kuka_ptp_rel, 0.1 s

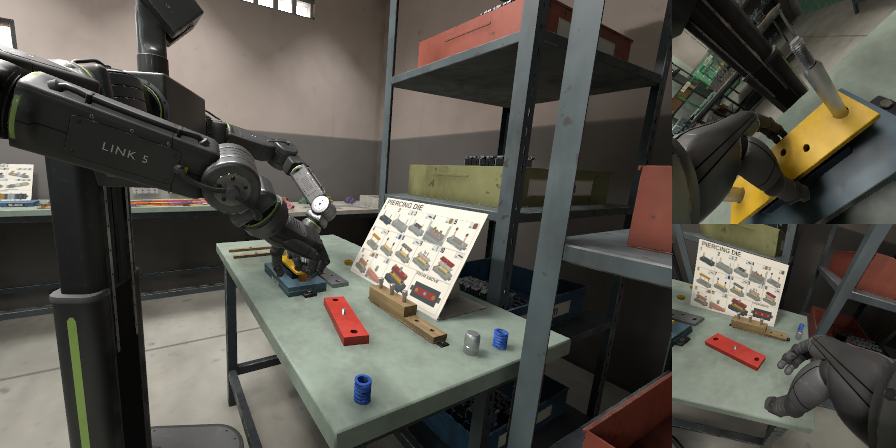R joints 98 97 -120 119 102 -31 5, 402 -332 201, -8 43 -90, 98 19 0, 39, tips 12 14 105, 20 65 105, 5 65 105, -8 33 55, -18 33 50. L joints 80 37 -119 90 122 -68 -121, 377 163 60, -2 -2 -100, 92 39 -2, 66, tips 12 0 105, 20 -78 105, 5 -79 105, -8 -34 55, -18 -33 50. Torso joints 830. Base. Camera 416 -846 372, 9 98 -18, 100 -9 4

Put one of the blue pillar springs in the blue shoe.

R: GRIP(38.4)
L: PTP_REL {A1 0.88, A2 0.85, A3 0.15, A4 1.31, A5 0.14, A6 -0.26, A7 0.96}
L: GRIP(65.7)
